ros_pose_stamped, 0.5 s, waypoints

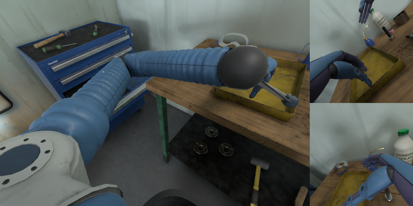R 766 -100 1123, 4 89 -45, 99 -9 -9, 116, tips 15 -27 139, 23 111 142, 6 111 142, -11 111 137. L 593 71 968, 40 -5 -91, -91 9 -41, 27, tips 14 -20 144, 23 -62 142, 6 -62 142, -11 -63 137. Head 41 37. Camera 122 56 1285, 50 53 -69, 65 -75 -10
right_pose: {position: {x: 0.7661, y: -0.0997, z: 1.1233}, orientation: {x: -0.645, y: -0.555, z: -0.361, w: 0.380}}
right_gripper: {position: 0.1162}
right_thumb: {thumb_x: 0.0150, thumb_y: -0.0270, thumb_z: 0.1387}
right_index: {index_x: 0.0230, index_y: 0.1107, index_z: 0.1422}
right_middle: {middle_x: 0.0061, middle_y: 0.1109, middle_z: 0.1421}
right_ring: {ring_x: -0.0106, ring_y: 0.1115, ring_z: 0.1375}
left_pose: {position: {x: 0.5931, y: 0.0710, z: 0.9680}, orientation: {x: -0.656, y: 0.725, z: -0.156, w: 0.137}}
left_gripper: {position: 0.0270}
left_thumb: {thumb_x: 0.0144, thumb_y: -0.0202, thumb_z: 0.1445}
left_index: {index_x: 0.0227, index_y: -0.0623, index_z: 0.1424}
left_middle: {middle_x: 0.0060, middle_y: -0.0622, middle_z: 0.1417}
left_ring: {ring_x: -0.0107, ring_y: -0.0629, ring_z: 0.1373}
head: {pan: 0.722, tilt: 0.652}

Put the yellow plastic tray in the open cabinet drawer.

right_pose: {position: {x: 0.7661, y: -0.1000, z: 1.1231}, orientation: {x: -0.645, y: -0.555, z: -0.362, w: 0.380}}
left_pose: {position: {x: 0.5915, y: 0.0669, z: 0.9666}, orientation: {x: -0.661, y: 0.719, z: -0.157, w: 0.146}}
left_gripper: {position: 0.0272}
left_thumb: {thumb_x: 0.0145, thumb_y: -0.0205, thumb_z: 0.1444}
left_index: {index_x: 0.0227, index_y: -0.0619, index_z: 0.1421}
